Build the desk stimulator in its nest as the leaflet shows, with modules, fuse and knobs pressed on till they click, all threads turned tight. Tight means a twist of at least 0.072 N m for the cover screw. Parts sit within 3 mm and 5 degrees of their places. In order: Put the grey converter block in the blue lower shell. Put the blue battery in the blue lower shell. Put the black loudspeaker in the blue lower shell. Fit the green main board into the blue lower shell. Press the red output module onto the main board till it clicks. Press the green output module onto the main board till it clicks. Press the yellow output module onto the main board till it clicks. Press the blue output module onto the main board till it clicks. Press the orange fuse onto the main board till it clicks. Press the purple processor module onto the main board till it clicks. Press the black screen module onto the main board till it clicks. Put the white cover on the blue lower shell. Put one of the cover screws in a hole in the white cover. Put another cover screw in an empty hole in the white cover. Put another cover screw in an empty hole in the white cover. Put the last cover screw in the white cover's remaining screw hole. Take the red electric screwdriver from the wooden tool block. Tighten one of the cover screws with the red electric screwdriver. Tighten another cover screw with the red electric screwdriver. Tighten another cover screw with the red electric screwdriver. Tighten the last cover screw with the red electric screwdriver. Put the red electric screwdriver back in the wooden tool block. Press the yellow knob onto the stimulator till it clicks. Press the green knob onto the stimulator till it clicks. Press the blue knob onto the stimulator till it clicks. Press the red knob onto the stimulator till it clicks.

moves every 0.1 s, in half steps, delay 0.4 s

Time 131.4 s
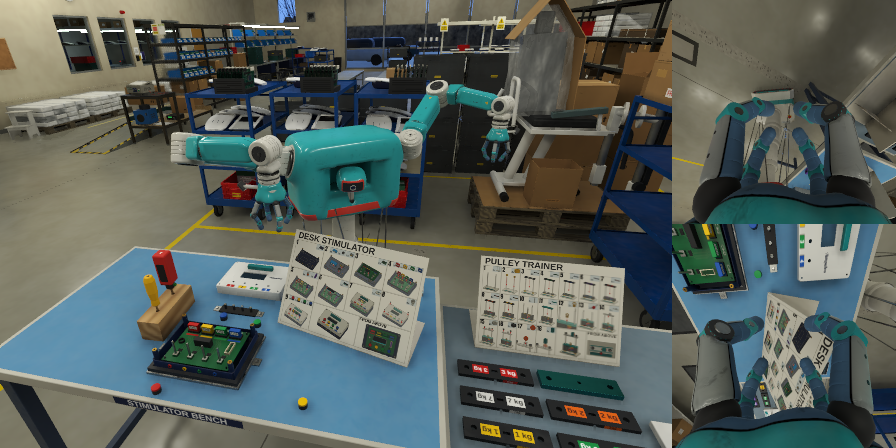C527 R459620486500600501587500550061t500463623i537500623m500537623r463500623e395573517 L664619629500600499589499454033t500523623i523500623m500477623r477500623e613562679

B503549513
L502498496 B502549508
R494498502 B502549505
B501550503
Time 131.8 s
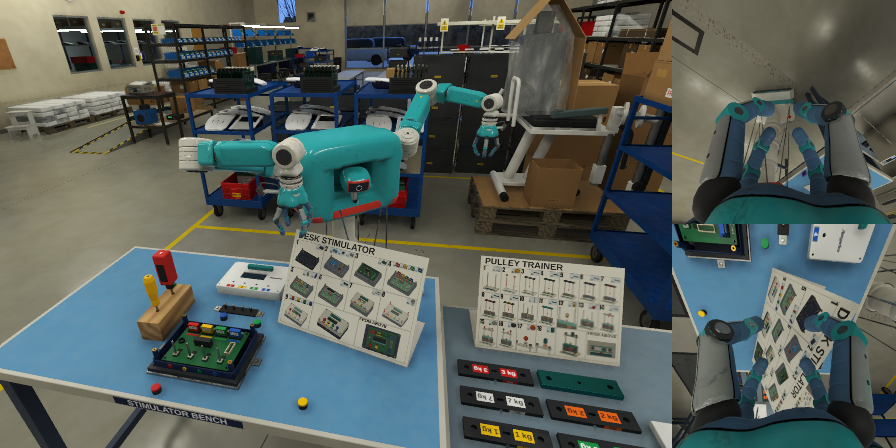C527 R474620479500600500580500560061t500463623i537500623m500537623r463500623e407573501 L660619647500600499594499466033t500523623i523500623m500477623r477500623e603562689

hold
L502500500
hold
hold
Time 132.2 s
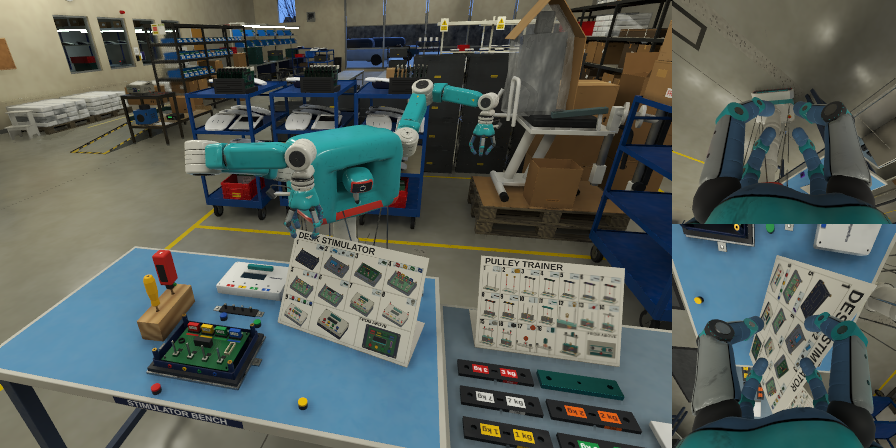C527 R480620476500600501577500564061t500463623i537500623m500537623r463500623e411573496 L659620652500600500595500470033t500523623i523500623m500477623r477500623e600562692

hold
B500500500
Re500490504
Re502482506
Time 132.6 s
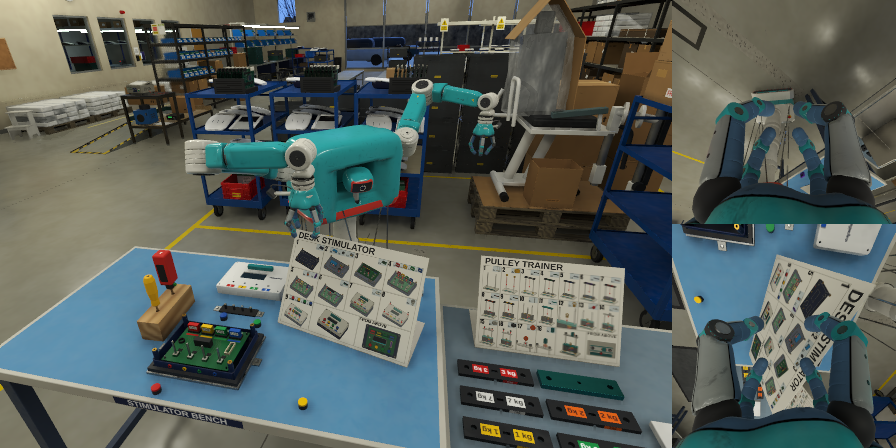C527 R480620477500600501577500563061t500463623i537500623m500537623r463500623e411573496 L660620652500600499595500469033t500523623i523500623m500477623r477500623e600562692

Re499478510
Re501476510
Re501478510
Re503476510
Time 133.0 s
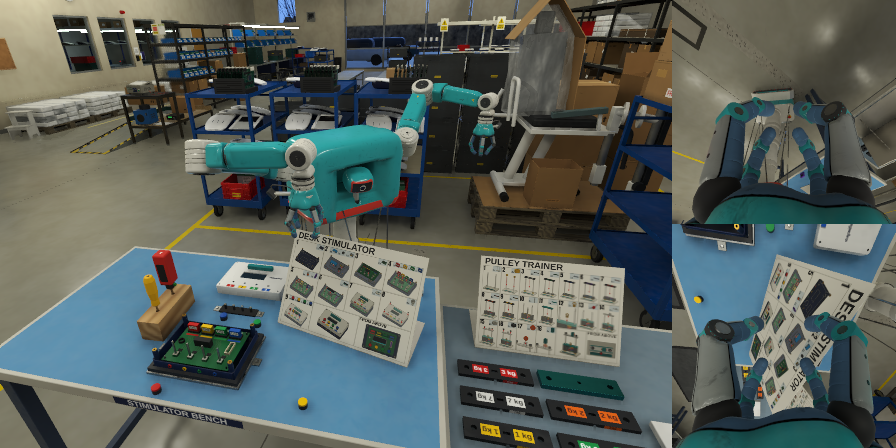C527 R480620477500600501577500564061t500463623i537500623m500537623r463500623e411573497 L660620652500600500595500470033t500523623i523500623m500477623r477500623e600562692

Re503476510
Re505474510
Re505474512
Re505474512
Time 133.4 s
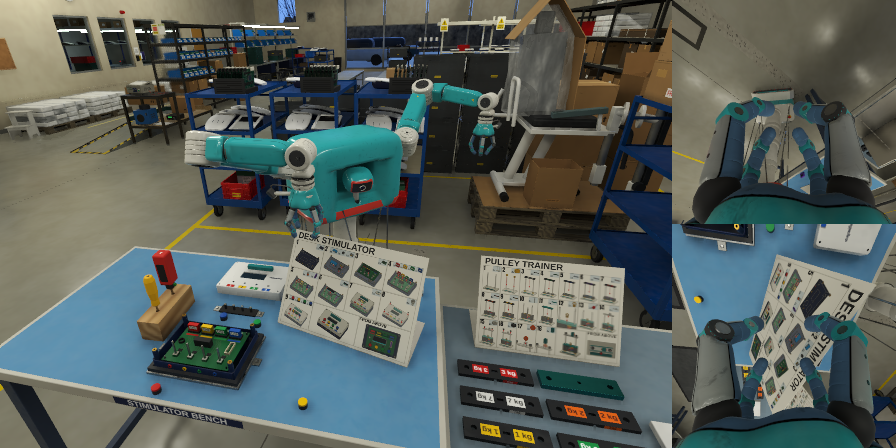C527 R480620477500600501577500563061t500463623i537500623m500537623r463500623e411568499 L660620652500600500595500469033t500523623i523500623m500477623r477500623e600561692

Re507474512
Re507472512
Re509470515
Re509472513
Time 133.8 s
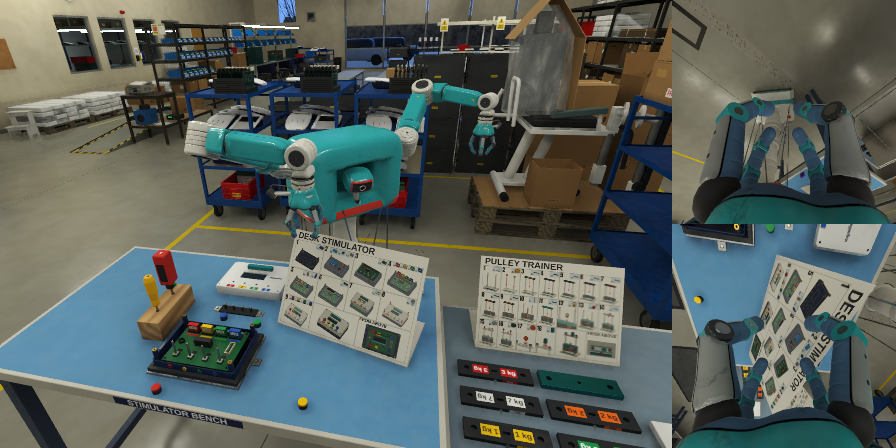C527 R480620477500600501577500564061t500463623i537500623m500537623r463500623e412562501 L660620652500600500595500469033t500523623i523500623m500477623r477500623e600562692

hold
R498498500
hold
hold
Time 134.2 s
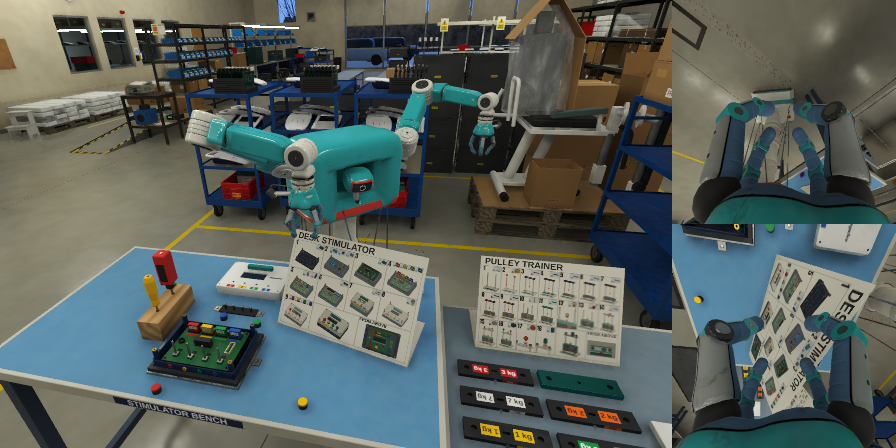C527 R480620477500600501577500564061t500463623i537500623m500537623r463500623e414556504 L660620652500600500595500469033t500523623i523500623m500477623r477500623e600562692

hold
R526498526500492500500t500505500i494500500m500494500r506500500e515498491
R557498554500480500500t500511500i488500500m500487500r512500500e533496480
R580498575500456500500t500511500i488500500r512500500e557484478
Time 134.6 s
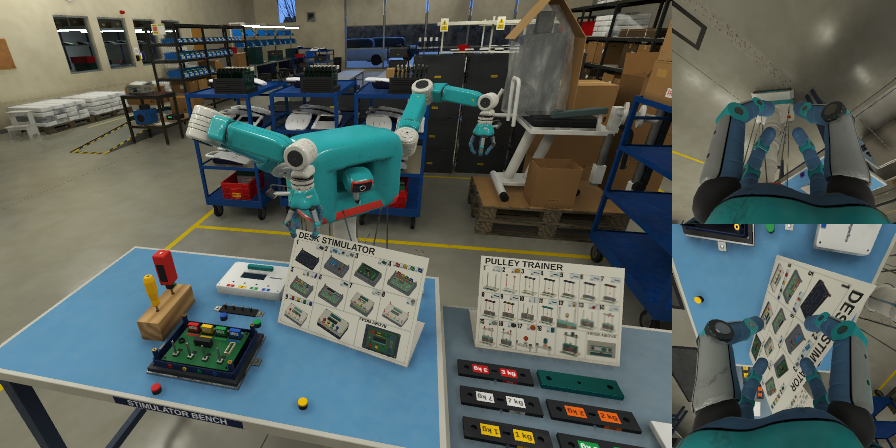C527 R480620477500600501577500564061t500463623i537500623m500537623r463500623e415554505 L660620652500600500595500469033t500523623i523500623m500477623r477500623e600561692

R593498588500436500500t500511500i488500500m500487500r512500500e579470481
R598500594500426498500t500504499i494500498m500493498r506500498e595466484
R598510592502422498500t500515494i478500490m500477489r522500490e605470484
R591536586502422498500t500504500i496500500m500498500r503500500
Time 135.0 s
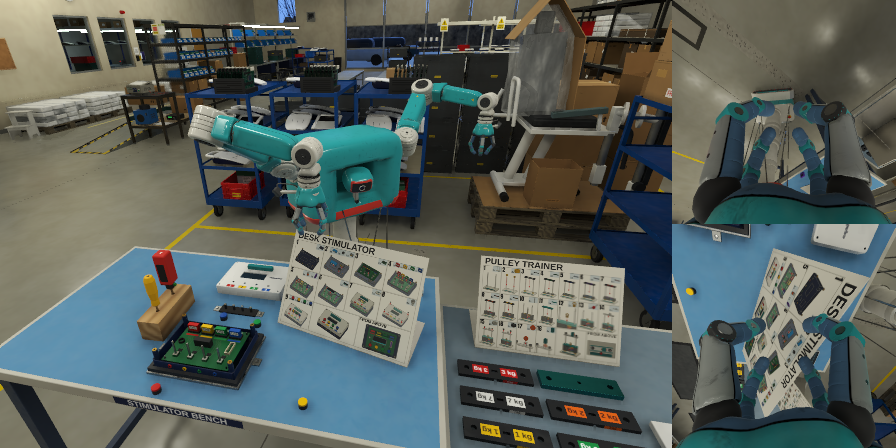C527 R486620482500600500572500569052t500467623i533500623m500532624r467500623e418554503 L659620652500600499595500469033t500523623i523500623m500477623r477500623e600561692

R581564577502422498500t500510496i485500494m500485493r515500494
R562594560500422498500t500496504i506500505m500508505r493500505
R545614545500422498500t500505498i492500497m500492497r508500497
R536622536502422498500t500495503i508500504m500510504r491500504e600560474
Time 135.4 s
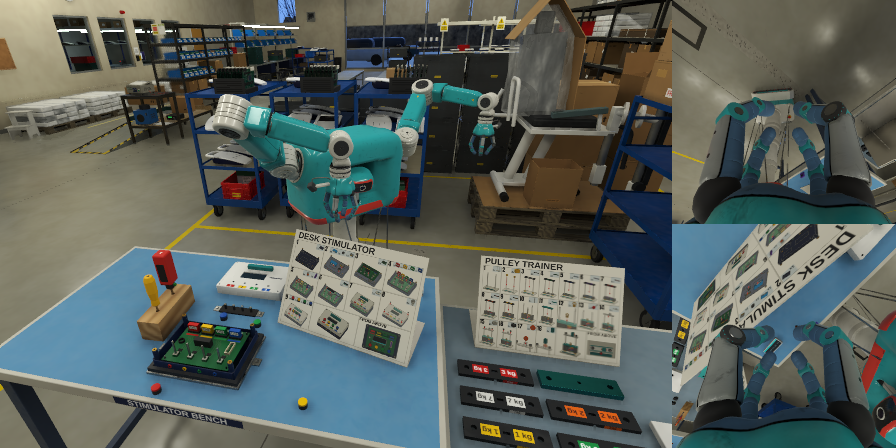C527 R507621501499600500527500596026t500479621i520500621m500518621r481500621e438547499 L660620652500600499595500469033t500523623i523500623m500477623r477500623e600561692

R534624534502424498500m500507503
R532618532500430498500i508500503r492500503
R528608530500440498500
R523586523500462498500
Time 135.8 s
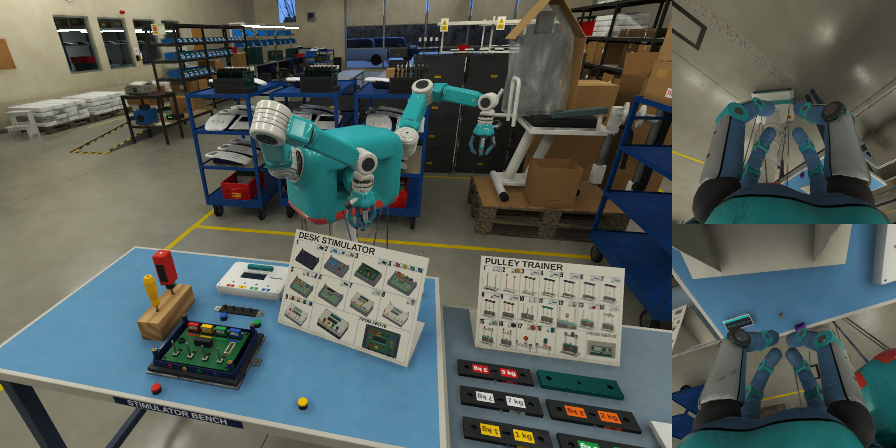C527 R522640515499600500469500595016t500483622i513500621m500513620r487500621e463552493 L660620652500600499595500469033t500523623i523500623m500477623r477500623e600561692

R517562517500482498500m500501500
R509538509
R502522502
R498510500
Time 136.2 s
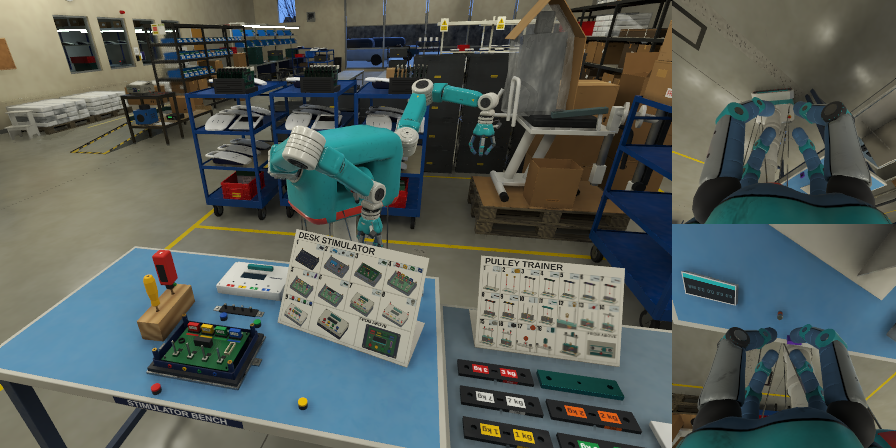C527 R529666521499600500425499566025t500480623i519500623m500519623r481500623e483569489 L660620652500600500595500469033t500523623i523500623m500477623r477500623e600561692

R498502500
hold
hold
hold
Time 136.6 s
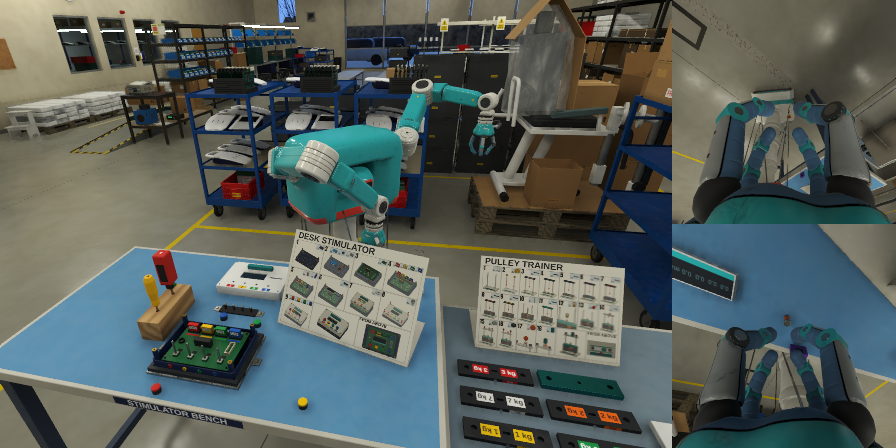C527 R532677524500600500420500560026t500480623i519500623m500520623r481500623e489576489 L660620652500600499595500469033t500523623i523500623m500477623r477500623e600561692

hold
R500498500
hold
R500498500
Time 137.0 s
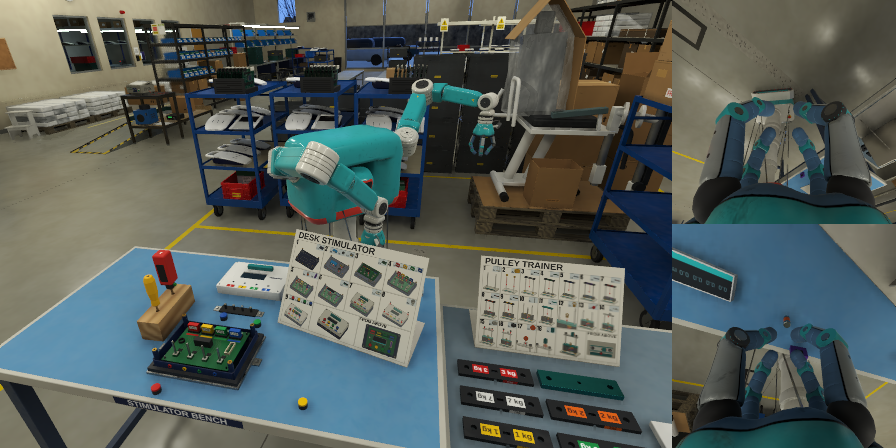C527 R532677524500600500420500560026t500480623i519500623m500520623r481500623e489577489 L660620652500600499595500469033t500523623i523500623m500477623r477500623e600561692

hold
hold
R498508502500528500500e508502504
R496518504500556500500
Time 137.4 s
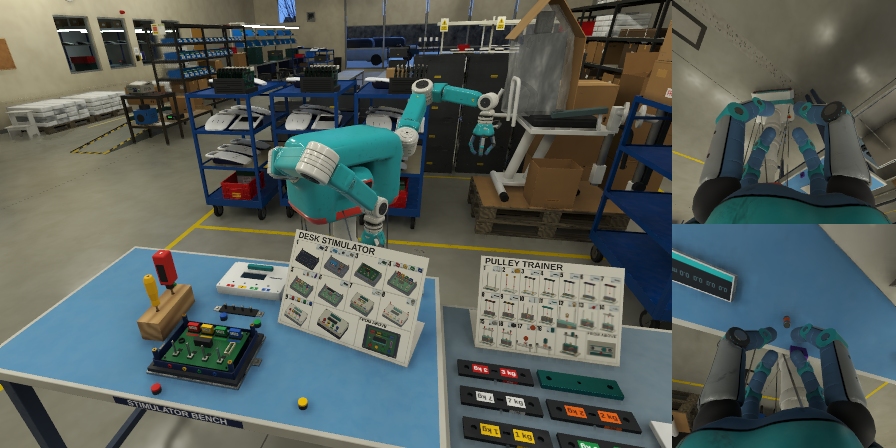C527 R532677524500600500420500560026t500480623i519500623m500520623r481500623e489577489 L660620652500600500595500469033t500523623i523500623m500477623r477500623e600561692

R496520506500566500500
R496518506500568500500
R496518504498570500500
R498520504500568502500e504520496
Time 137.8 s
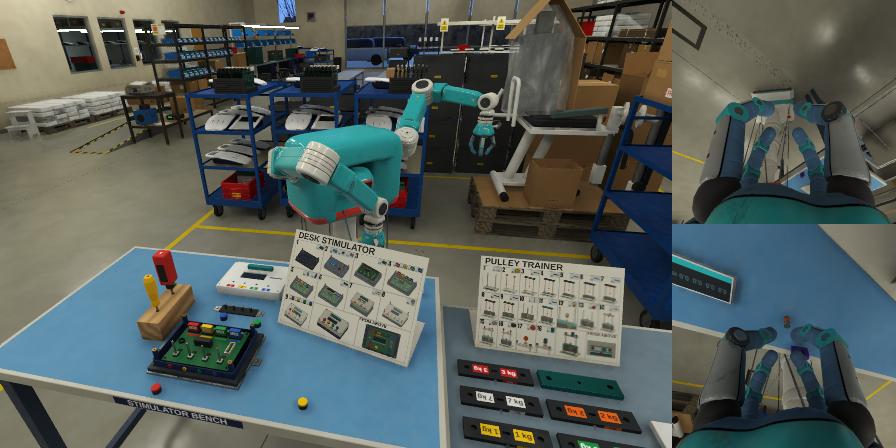C527 R532678524500600500426500567026t500480623i519500623m500520623r481500623e490577489 L660620652500600500595500469033t500523623i523500623m500477623r477500623e600562692

R498528504500560502500e506526496
R496536504500548500500e506534496
R496540502500528500500e512534501
R498536500e512532503
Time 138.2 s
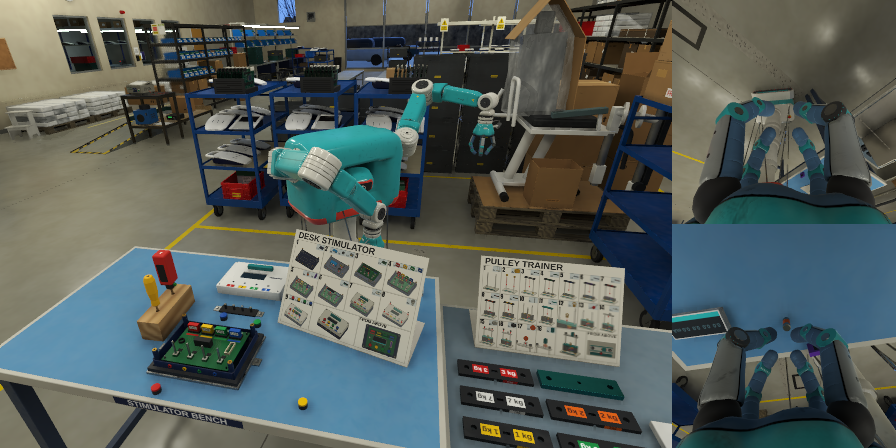C527 R531683524500600500468500595026t500480623i519500623m500520623r481500623e491581489 L660620652500600500595500469033t500523623i523500623m500477623r477500623e600562692

R500522502e506522500
R500508502
R500500500
hold
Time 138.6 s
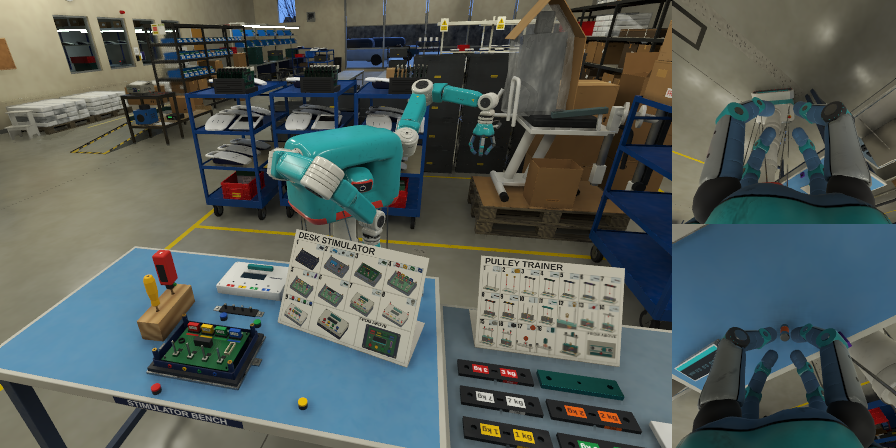C527 R530691525500600500503500600026t500480623i519500623m500520623r481500623e493588488 L660620652500600499595500469033t500523623i523500623m500477623r477500623e600561692

hold
hold
R500500502t500505500i496500500m500495500r504500500
R500504504
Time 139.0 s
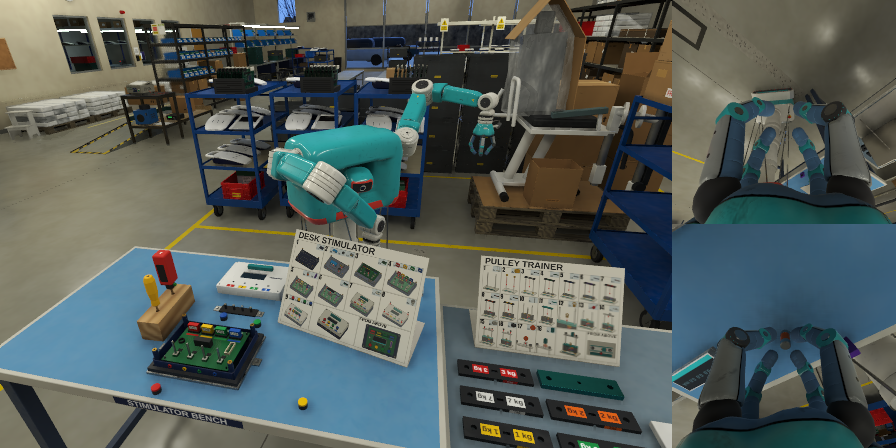C527 R531694525500600500503500600026t500480623i519500623m500520623r481500623e494591488 L660620652500600499595500469033t500523623i523500623m500477623r477500623e600562692

Rt500505500i496500500m500495500r505500500
Rt500505500i495500500m500494500r505500500
Rt500505500m500494500r505500500
Rt500505500i495500500m500494500r505500500
Ri495500500r505500500
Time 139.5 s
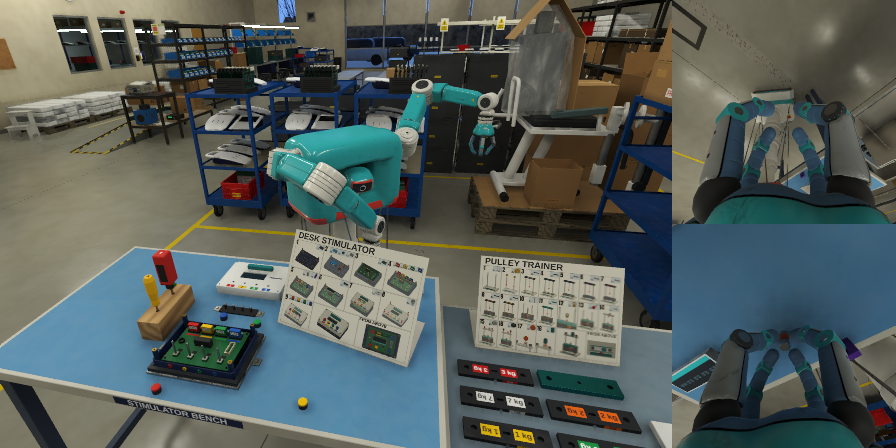C527 R531695525500600500503500600019t500484623i517500623m500516623r483500623e494591488 L660620652500600500595500469033t500523623i523500623m500477623r477500623e600562692

Rt500512493i483500490m500482489r517500490
Rt500523483i469500475m500467473r530500475
R498494500t500524481i467500471m500466469r531500472
R492464496t500520485i471500476m500469474r527500478
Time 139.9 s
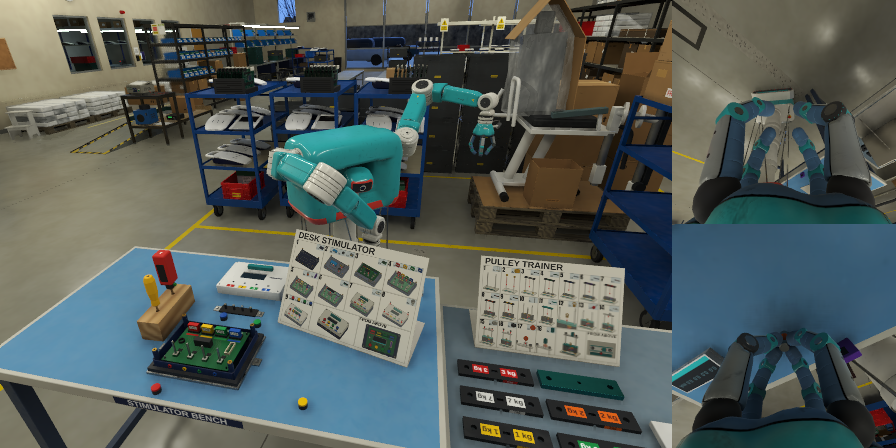C527 R531695525500600500503500600009t500489624i513500623m500512624r488500623e494592488 L660620652500600500595500469033t500523623i523500623m500477623r477500623e600562692

R485430491498502500500i470500475m500468473
R473400484500508500500t500521484i467500471m500466469r528500476e448418491
R461382480500516500500t500523482i466500468m500464466r530500473e428404494
R455376477500522500500t500524481i465500467m500464465r531500472e412404499
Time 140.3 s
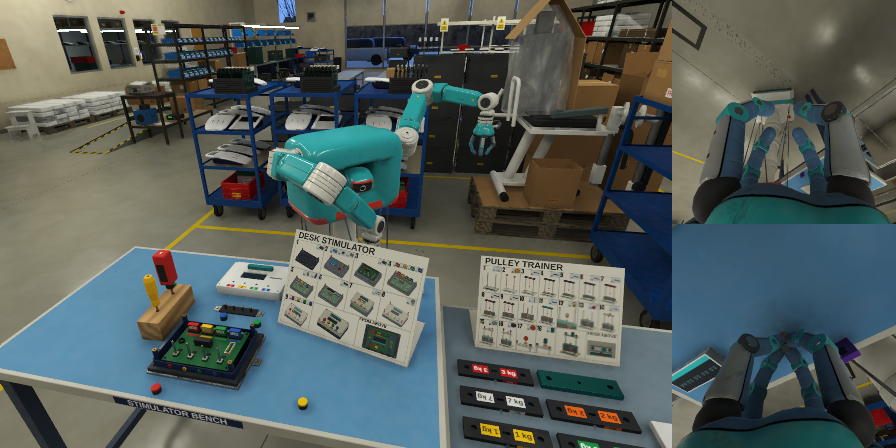C527 R530694525500600500503500600005t500492622i511500623m500510623r492500621e494591488 L660620652500600500595500469033t500523623i523500623m500477623r477500623e600562692

R455378477500528500500m500463464e402412504
R455378475500530502500i464500466r531500471e395420512
R456376473500530502500m500463463e390430521
R456376473500530502500e388442527
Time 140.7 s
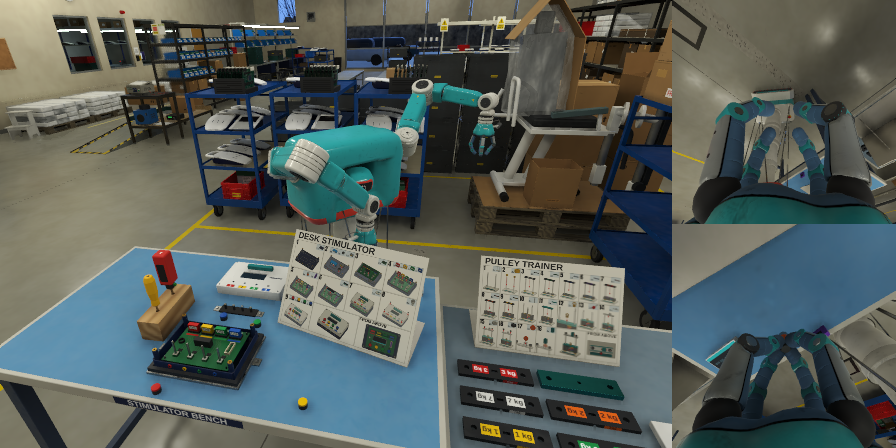C527 R524672521500600500511500599005t500492621i511500622m500510623r492500621e483575487 L660620652500600500595500469033t500523623i523500623m500477623r477500623e600562692

R455378475500530502500e390454531
R452380473500530502500e393466537
R446384469500532502500e395480538
R430400460500532500500e389500537
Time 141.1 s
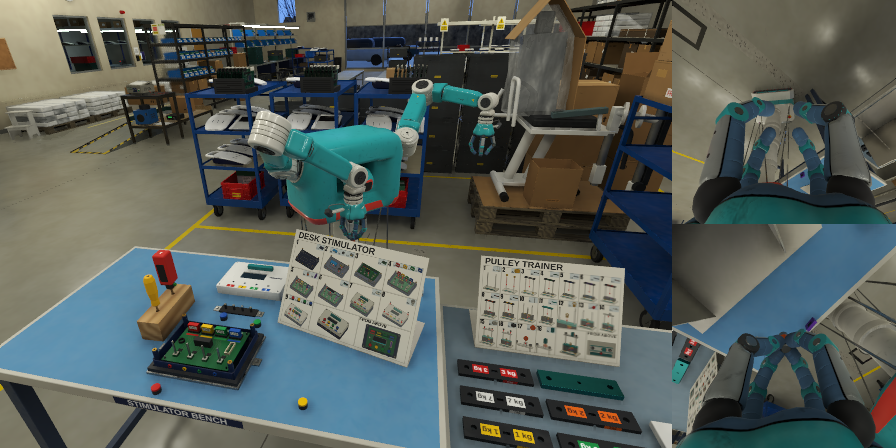C527 R514645516500600500533500594005t500492621i511500622m500510623r492500621e460557490 L660620652500600500595500469033t500523623i523500623m500477623r477500623e600562692

R413422451500530500500i464501465m501462462
R397452442500530502500
R388480435500532502500
R386500435500532502500
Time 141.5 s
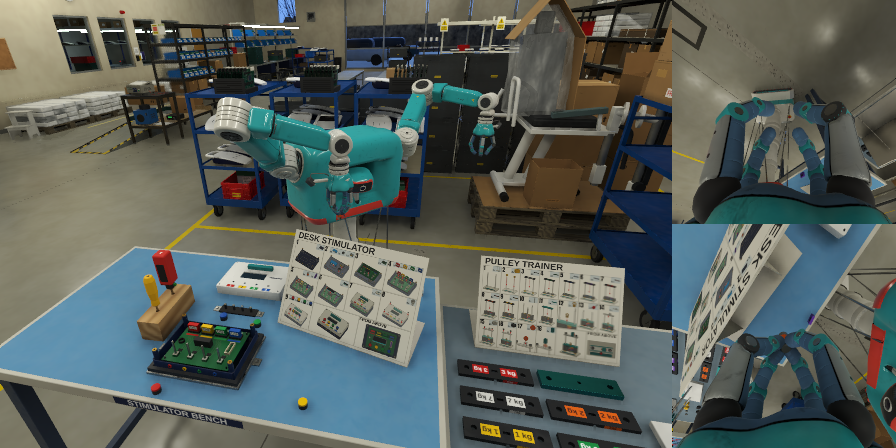C527 R502619510500600500554500584005t500492621i511500622m500510623r492500621e435549498 L660620652500600499595500469033t500523623i523500623m500477623r477500623e600562692

R388516435500530502500
R396542439498530502500i464501464m501462461r531501472
R405568446498532502500
R423592455498532504500
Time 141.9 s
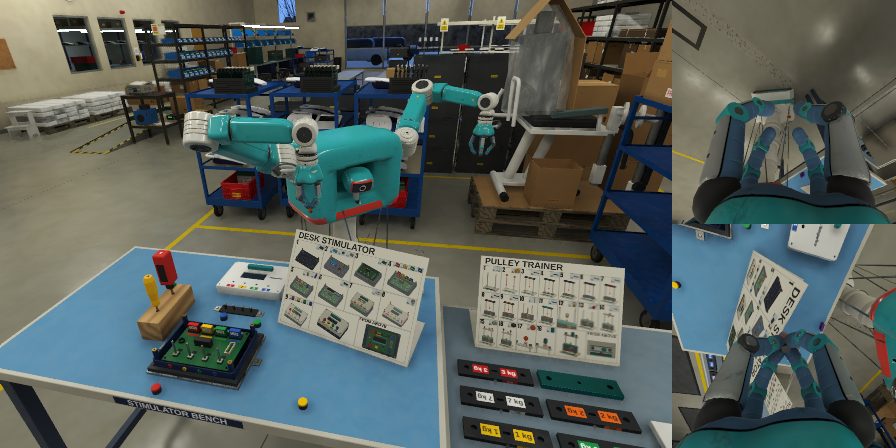C527 R479611497501600500572499569005t500492621i511500622m500510623r492500621e410558506 L660620652500600499595500469033t500523623i523500623m500477623r477500623e600562692

R436608462500530502500
R444614468500530502500
R446616471498532502500
R446616471498532500500
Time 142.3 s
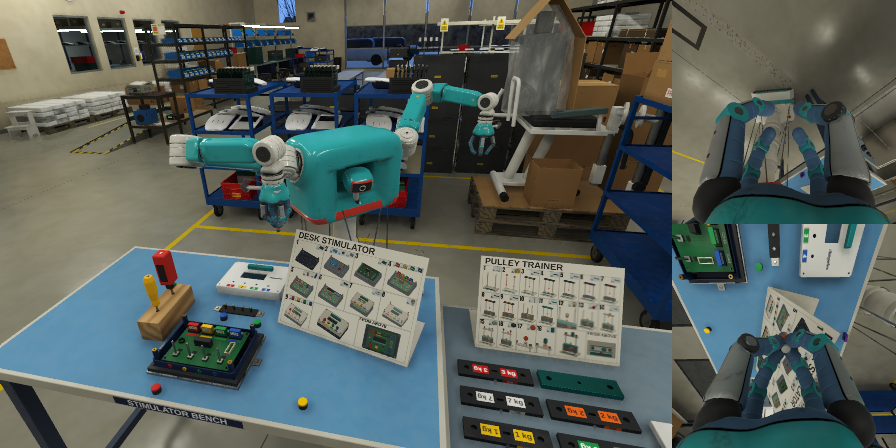C527 R457622485501600500587499550005t500492621i511500622m500510623r492500621e393574515 L660620652500600499595500469033t500523623i523500623m500477623r477500623e600562692

R448614471498528500500i464501464m501462461r531501473
R452608473498522500500i464501464m501462461r531501473
R455596477498516500500t501524481i464501464m501462461r531501473
R463578482t501524481i464501464m501462461r531501473
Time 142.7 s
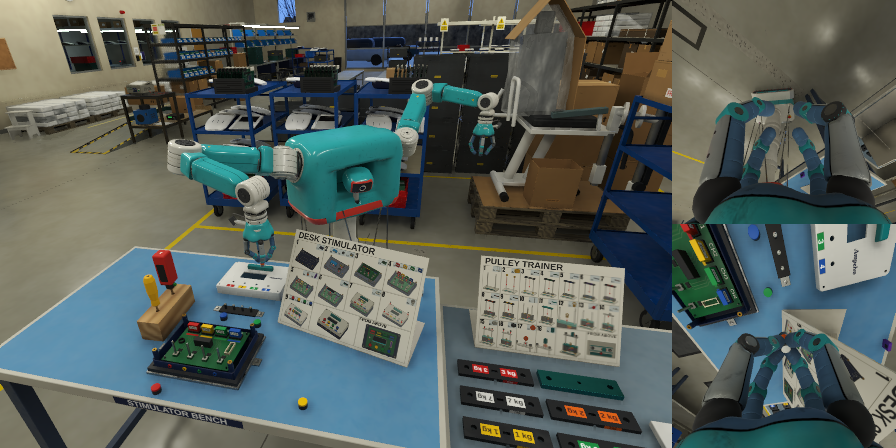C527 R445648478500600500596500529005t500492621i511500622m500510623r492500621e388580520 L660620652500600499595500469033t500523623i523500623m500477623r477500623e600562692

R473556486500504500500t501524481i464501464m502462461r531501473
R484528493t501524481i464501464m502462461r531501473
Rt501524481i464501464m502462461r531501474
R500498500t501524481i464501464m502462461r531501474
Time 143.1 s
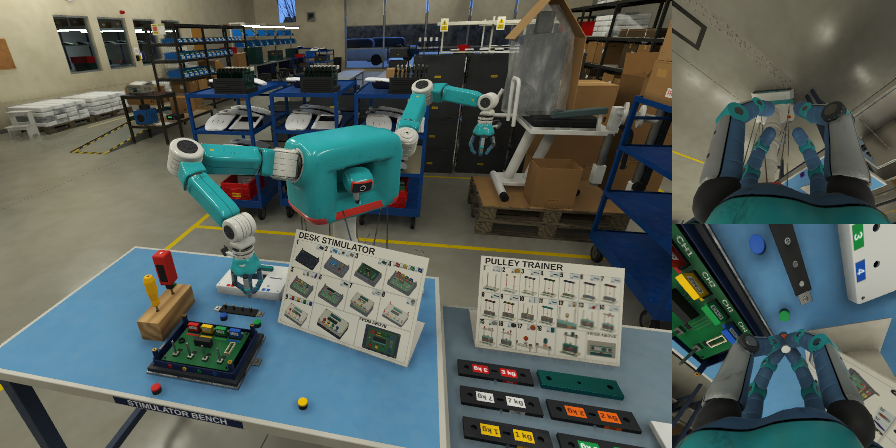C527 R434671473500600500599500514005t500492621i511500622m500510623r492500621e390580517 L660620652500600499595500469033t500523623i523500623m500477623r477500623e600562692

Rt501524481i464501464m502462461r531502474
R496494498500502500500t501524481i464501464m502462461r531502473
R477476485500512500500t501524481i464501464m502462461r531502473
R452458471500526500500t501524481i464501464m502462461r530502474
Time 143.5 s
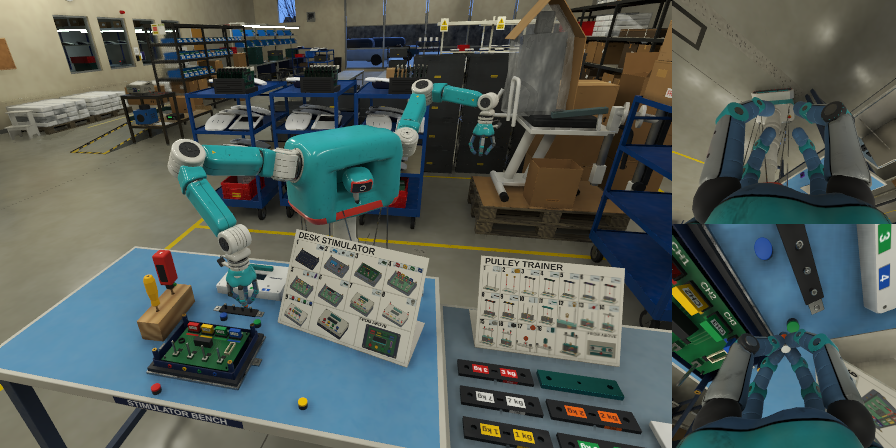C527 R431677471500600500599500513005t500492621i510500622m500510623r492500621e392580514 L660620652500600499595500470033t500523623i523500623m500477623r477500623e600562692

R423450455500544500500t501524481i464501464m502462461r530502474
R403452444498560502500t501524481i464501464m502462461r530502474
R392474437500568502500t501524481i464501464m502462461r530502474
R392502435500568500500t501523482i464501464m502462461r530502474
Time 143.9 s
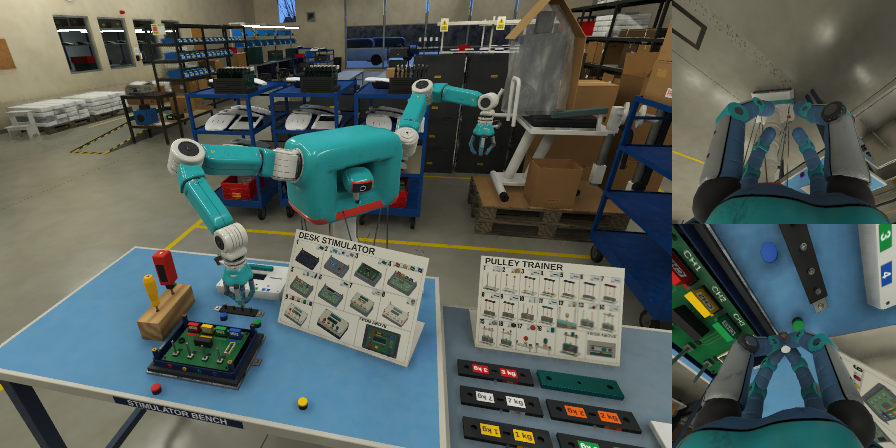C527 R428674469500600500600500506005t500492621i510500622m500510623r492500621e391580515 L660620652500600500595500469033t500523623i523500623m500477623r477500623e600562692

R401530442500564500500t501523481i464501463m502462460r530502474
R415548451500556502500t501523481i464501463m502462460r530502474
R438552464498536502500t501524481i464502463m502462460r530502474e531522448
R461546478498516502500t501524480i463501461m502461457r532502472e520528463
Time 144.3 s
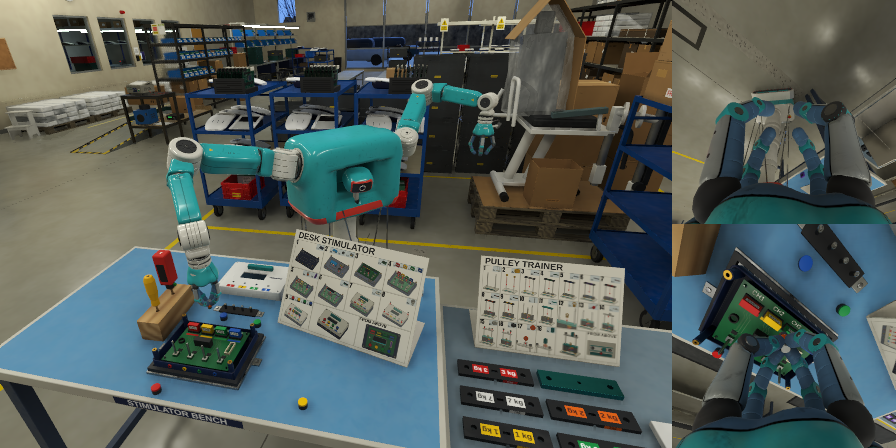C527 R406667457500600500592500462005t500492621i510500622m500510623r492500621e388580520 L660620652500600499595500470033t500523623i523500623m500477623r477500623e600562692

R480534493500506502500t501526479i462501459m502460454r533502470e511522479
R494520498t501526479i462501459m502460454r533502470e505514490
R500510500t501526479i462501458m502460455r533502470e502506496
Rt501526479i462501458m502460455r533502470
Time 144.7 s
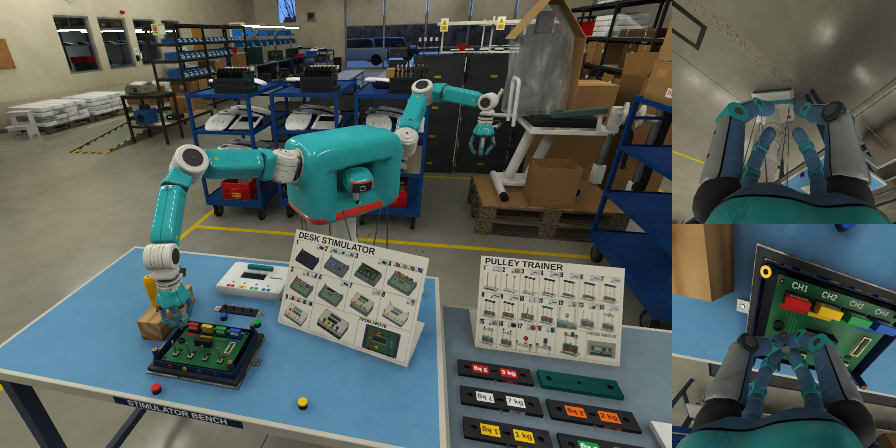C527 R390677448500600500574500433005t500492621i510500622m500510623r492500621e395582509 L660620652500600499595500469033t500523623i523500623m500477623r477500623e600562692

Rt501525479i462501459m502460455r533502470
Rt501525479i462501459m502460455r533502470
Rt501525480i462501459m502460455r533502471
Rt501525479i462501458m502460454r533502470
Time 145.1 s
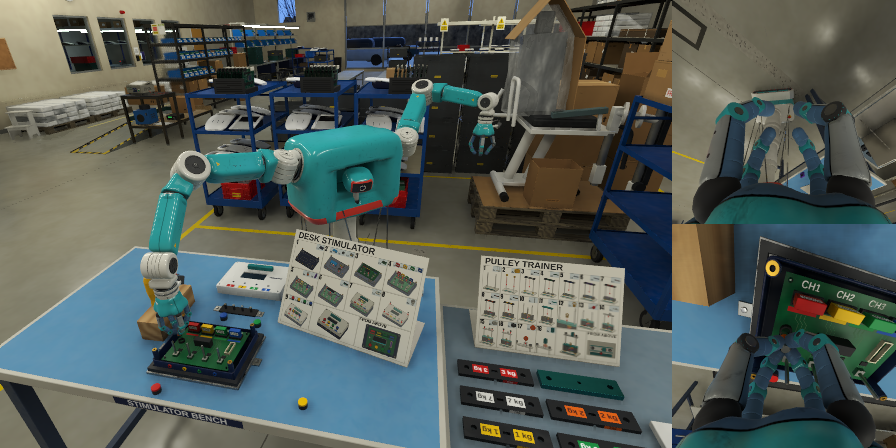C527 R389681447499600500573500432004t500492621i510500622m500510623r492500621e397586505 L660620652500600499595500470033t500523623i523500623m500477623r477500623e600562692

Rt501525479i461501458m502460454r533502470
Rt501525479i462501458m502460454r533502470
R500498502498500498500t501525479i461501457m502460453r533502470
R500502502496500494500t501525479i461501457m502460453r533502470
R500504504497500492500t501525479i461502457m502460453r533502470
R500504502t501525479i461502457m502460453r533502470
R500506500498500498500t501525479i461502457m502460453r533502470
R500506500t501525479i461502457m502460453r533502470
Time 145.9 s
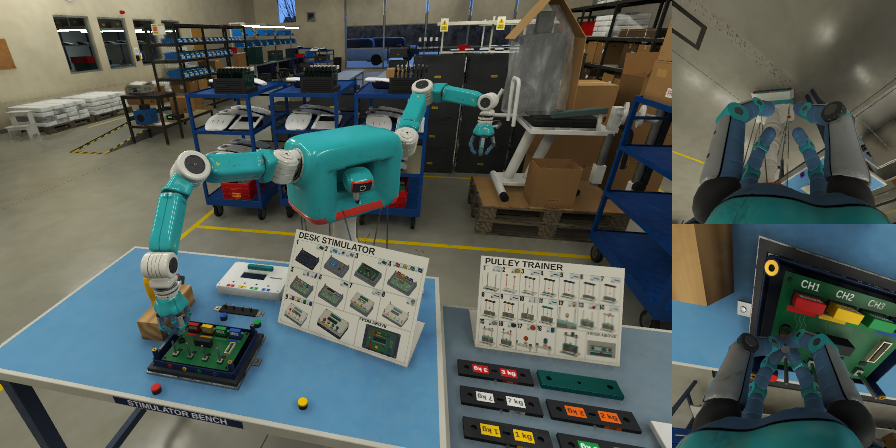C527 R389681447501600499573499432004t500492621i510500622m500510623r492500621e396586506 L660620652500600500595500469033t500523623i523500623m500477623r477500623e600562692

R500504498t501525479i461502457m502460453r533502470
R500504496t501525479i461502457m502460452r533502470
R500504496t501525479i461502457m502460452r533502470
R500504500t501525479i461502457m502460452r533502470
